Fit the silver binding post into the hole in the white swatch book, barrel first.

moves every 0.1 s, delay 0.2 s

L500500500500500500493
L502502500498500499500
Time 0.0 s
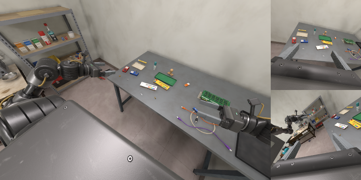C550 R573595304421521557560538570110e640601206 L459593373566541563570498428110e370596299

L505506501494500498486
L509510501490500498500
L512514501487500497494
L515517502484500496500
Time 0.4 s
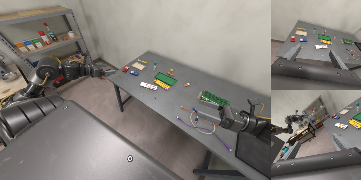C550 R573595304421521557560538570110e640601206 L461595374567544560570491429096e370594302

L517520502482499496493
L519521502481499497500
L521522502480499497493
L522521502480498497500
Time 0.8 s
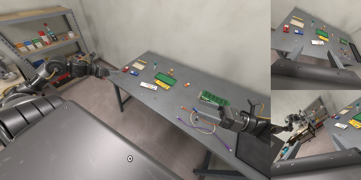C550 R573595304421521557560538570110e640601206 L468603375569554548569470434083e370586311

L521521502480497498493
L520521502481497499500
L519521503482497499500
L519521503482497499493
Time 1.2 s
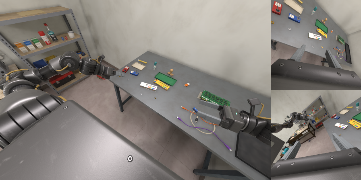C550 R573595304421521557560538570110e640601206 L476613376569563534570451449069e374575323

L522522502481497500500
L522522502480496501494
L523521503481496502500
L522521502481496503493
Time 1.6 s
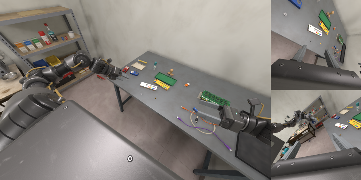C550 R573595304421521557560538570110e641601206 L485622377568570519572439467056e386585333

L522521502481496503500e533508522
L521522502481495504493e530499522
L519521502481494504500e528494521
L519521502482494505493e530494520
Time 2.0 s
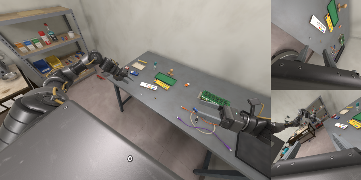C550 R573595304421521557560538570110e640601206 L494631378565576503576436490042e400589342

L518521502482494506500e531493520
L518520502482495506493e533492519
L517520502482494507500e534491518
L516520502483494507496e536489518
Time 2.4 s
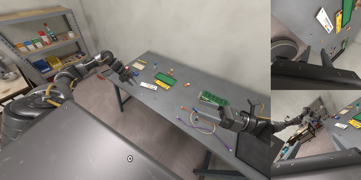C550 R573595304421521557560538570110e640601206 L502639379559580487581442513028e413586351

L514519502483494508500e538489516
L513518502483494509500e542488515
L512519501484494510500e544488513
L511518501484494510500e549487512
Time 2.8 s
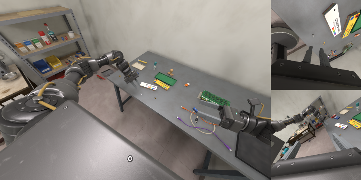C550 R573595304421521557560538570110e640601206 L508648380552580471584457533024e429582357

L509518501484495510500e556487508
L507516500485495511500e561488503
L505515499487495511500e565492498
L503512501489495510500e566497491
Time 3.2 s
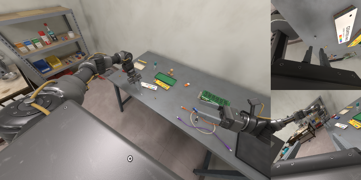C550 R573595304421521557560538570110e640601206 L512655380544579456586479547024e452577361

L502510502492496508500e553502489
L501506502494498506500e537505490
L499505500495499505500e520505493
L499504500496499504500e511504496
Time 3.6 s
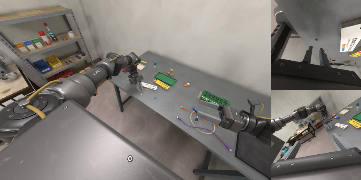C550 R573595304421521557560538570110e640601206 L513659380537577448584495554024e473577358

Le504503498
hold
hold
hold
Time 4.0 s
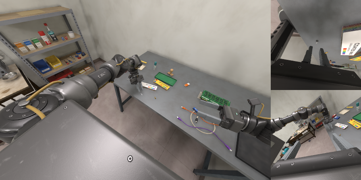C550 R573594304421521557560538570110e640601206 L513660380535576446584500555024e476578356

hold
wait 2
L502507497
L503514494
L503517495500501500500
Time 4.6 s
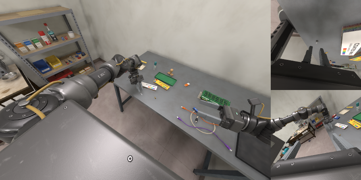C550 R573594304421521557560538570110e640601206 L513661380535577446584500555024e476578356

L502515497
L501511499
L500507500
L500505500
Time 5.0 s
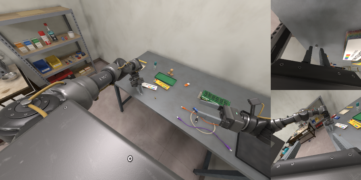C550 R573594304421521557560538570110e640601206 L514667378535576446584500554024e478583354

L500504500
hold
hold
hold
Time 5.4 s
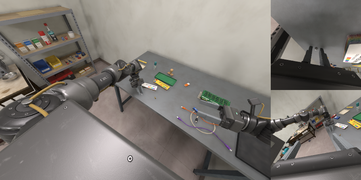C550 R573594304421521557560538570110e640601206 L514668379535576446584500554024e478584354

L500501500
L500501500500500500476
hold
hold
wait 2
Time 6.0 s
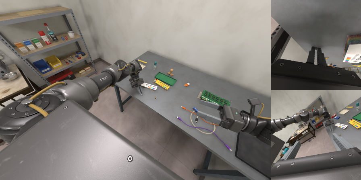C550 R573594304421521557560538570110e640601206 L514668379535576445584500554009e478584354

hold
L500495500501500500500
L501489501503500500500
L501483502506501499500
L500481501508502499500e478482512
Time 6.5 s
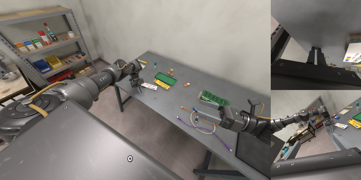C550 R573594304421521557560538570110e640601206 L514666379535577447584499554009e477582355

L499480500509504499500e458483515
L499478504512505498500e446487515
L499478509515505498500e447490510
L500479512517504498500e453487507
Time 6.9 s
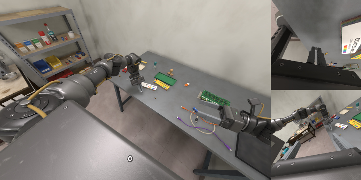C550 R573594304421521557560538570110e640601206 L514659379534583456586491549009e463576360

L502483511518504498500e463486506
L503485510518505499500
L502488511518506499500
L501490513518506500500
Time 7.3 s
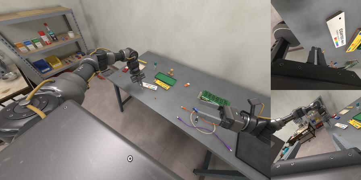C550 R573595304421521557560538570110e640601206 L515651384533591476589478539009e447570363

L501493514518506501500
L501495513518506501500
L502497513517506502500
L502498514518506503500
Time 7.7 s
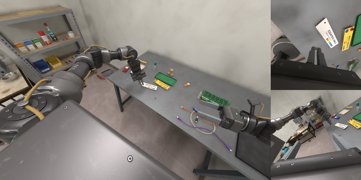C550 R573595304421521557560538570110e640601206 L515648390531595498592470524009e442568363

L502500514518506504500
L501502513518506504500
L501503512517506504500
L500505512517505505500
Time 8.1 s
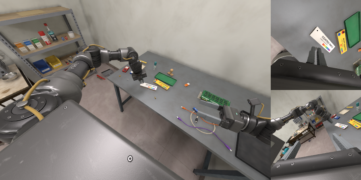C550 R573595304421521557560538570110e640601206 L516648395527594519595471508009e441567363

L501506511517505506500
L501508510517505506500
L501509509517505507500
L500511508517505508500
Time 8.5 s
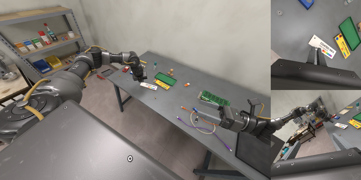C550 R573595304421521557560538570110e640601206 L516650400522589540597478494009e443568363

L501511506516505508500
L501511504514504507500
L500509503512503506500
L500507502510502505500
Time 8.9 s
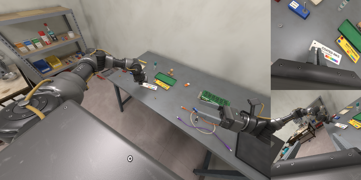C550 R573595304421521557560538570110e640601206 L516655403516580557598492484009e448572362

L500506501507502504500
L500505500505501503500
L500503500503501502500
hold
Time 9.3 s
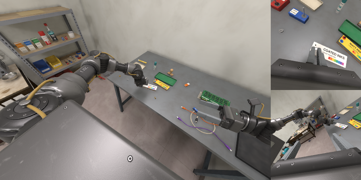C550 R573595304421521557560538570110e640601206 L516657404513574566598500481009e451575362

hold
hold
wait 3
L501501507
L503503514
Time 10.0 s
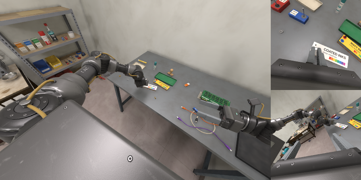C550 R573595304421521557560538570110e640601206 L516658404513574566598501481009e451575361

L503506515
L502507511
L501506505
L500505501
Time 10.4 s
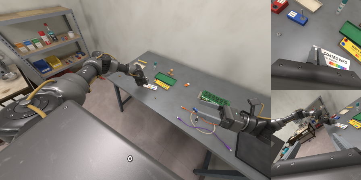C550 R573595304421521557560538570110e640601206 L517660409512574566598501481009e452576361

L500504499
L500504500
hold
hold
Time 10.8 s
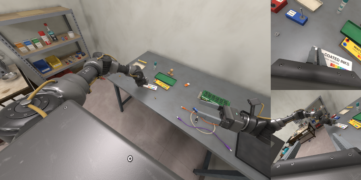C550 R573595304421521557560538570110e640601206 L518661410513573567598501481009e453576361

L499501500492500502500
L499499500484500503500
L500498501481500504500
L500499501482500504500
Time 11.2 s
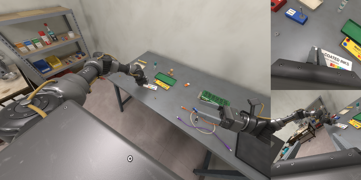C550 R573595304421521557560538570110e640601206 L517661410511580559598501480009e454575361

L500500500488500503500
hold
L500500501
L500500503
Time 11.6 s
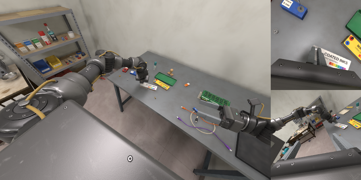C550 R573595304421521557560538570110e640601206 L517661410508590544598501480009e459573361

L500500503
L501500502502500499500
L501500501508500498500
L499501498515500497500
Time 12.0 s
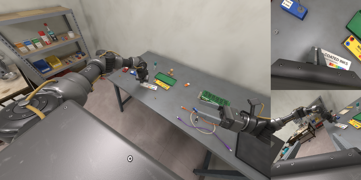C550 R573595304421521557560538570110e640601206 L518661411508589544598501480009e459573361

L499501497518500496500
L499501497517500496500
L499502498511500498500
L500503499505500499500
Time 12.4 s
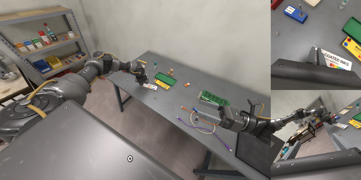C550 R573595304421521557560538570110e641601206 L518662410512577563598501481009e454576361

hold
hold
hold
L500500500500500500507
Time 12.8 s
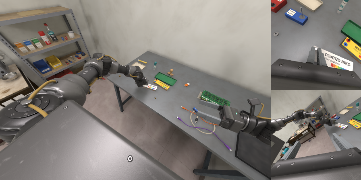C550 R573595304421521557560538570110e640601206 L517662410513574567598501481009e453577361

L500501500499500500500
L500502500494500501500
L500502500488500503500
L500501500484500503500
L500501499483500503500
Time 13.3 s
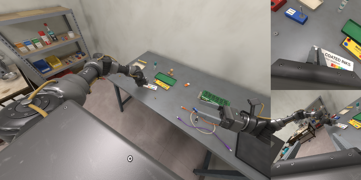C550 R573595304421521557560538570110e640601206 L518663410512577562598501480009e454577361

L499501499483500503500
L500501499483500504500
L499501499483500504500
L500502499484500504500
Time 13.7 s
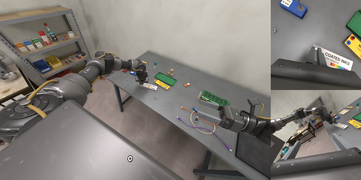C550 R573595304421521557560538570110e640601206 L517664410508590542598500480009e460574361

L500502499484500504500
L500502499484500503500
L499502499487500502500
L500501499492500502500e540501484
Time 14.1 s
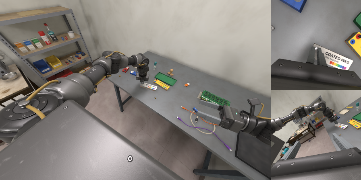C550 R573595304421521557560538570110e640601206 L517664409503598519598500480009e476573358

L499503499494499502500e535502484
L500501501495500501500
L500500501
L500499501
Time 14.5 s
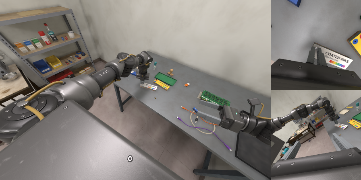C550 R573595304421521557560538570110e640601206 L517665409502600506598500481009e490575351

L499500501
hold
L500500499500500501500
hold
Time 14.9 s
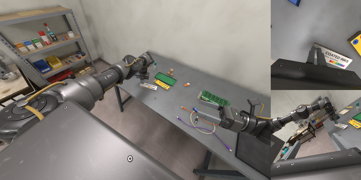C550 R573595304421521557560538570110e640601206 L517665409502600505598500480009e492575350

hold
hold
L499500501500500500511
hold
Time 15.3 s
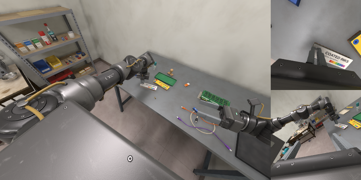C550 R573595304421521557560538570110e640601206 L517665409501600505598500480009e492576350

hold
hold
L499500499e493495505
L498496497502499499500
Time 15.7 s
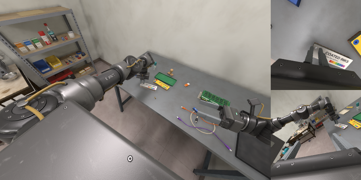C550 R573595304421521557560538570110e640601206 L517665409501600505598500480020e492576350

L499488497504500499500
L499483497507500499506
L499482493510500498500
L499481490514500496512e442492517
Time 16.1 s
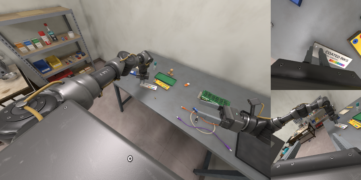C550 R573595304421521557560538570110e640601206 L517662408501600509598501480020e479569357

L498480486517501496500e446497511
L497482483518500496506e457497507
L497484481518500496500e468496504
L497486482516500496507
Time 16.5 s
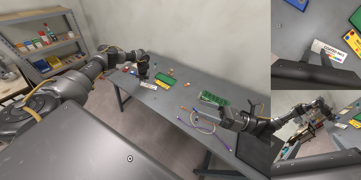C550 R573595304421521557560538570110e640601206 L516654404505595530598501480038e458566363

L498487486514501497500
L498491490510500498500
L499495495506500499500
hold
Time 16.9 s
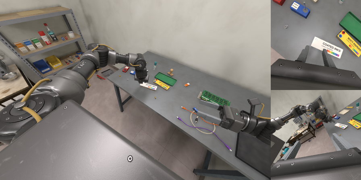C550 R573595304421521557560538570110e640601206 L515648398510586551598500480045e451565363

hold
hold
hold
hold
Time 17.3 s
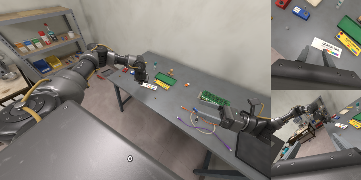C550 R573595304421521557560538570110e640601206 L515647397511584554598500481045e450565363

hold
hold
hold
hold
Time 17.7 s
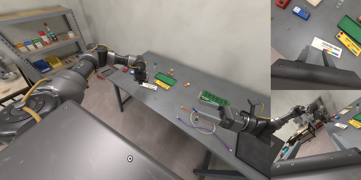C550 R573595304421521557560538570110e640601206 L515647397511584554598500480045e450565363

hold
hold
hold
hold
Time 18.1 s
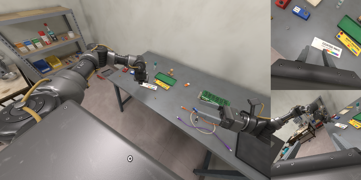C550 R573595304421521557560538570110e640601206 L515647397511584554598500480045e450565363

done
